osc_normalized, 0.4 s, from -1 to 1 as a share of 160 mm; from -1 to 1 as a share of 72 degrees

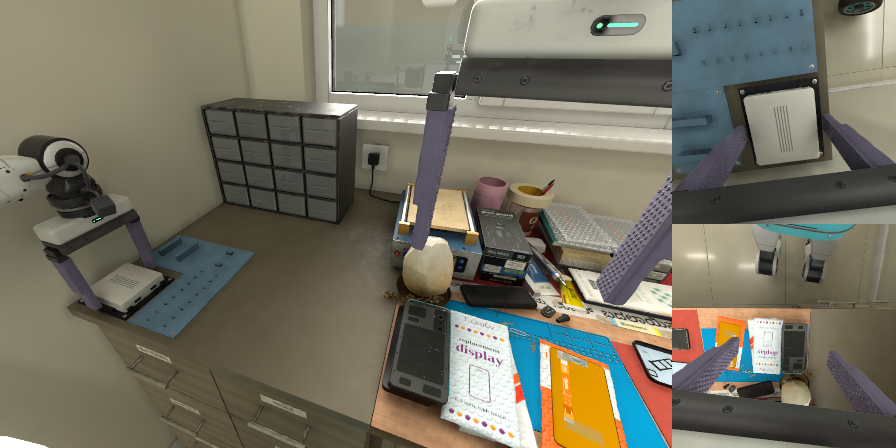R 372 -2 287, 0 0 -100, 0 100 0, 128. L 318 616 30, 0 0 -100, -99 -14 0, 110. Base. Camera 149 41 429, 75 39 -53, 46 -89 0

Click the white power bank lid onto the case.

[0.000, 0.000, 0.000, 0.000, 0.000, 0.000, -1.00, -0.024, -0.039, 0.291, 0.000, 0.000, 0.000, -0.72, 0.000, 0.000, 0.000]
